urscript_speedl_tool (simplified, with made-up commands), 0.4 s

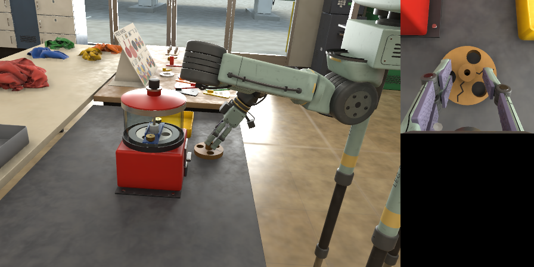R 71 500 1046, -55 84 2, 3 0 100, 46. Base. Camera 554, 2 42 91, 100 -6 0

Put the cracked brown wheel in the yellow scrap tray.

speedl(in_tool([-0.003, 0.001, 0.020, 0.01, 0.00, 0.00]), a=5)
rq_move(242)
set_base([0.000, 0.000, 0.000])
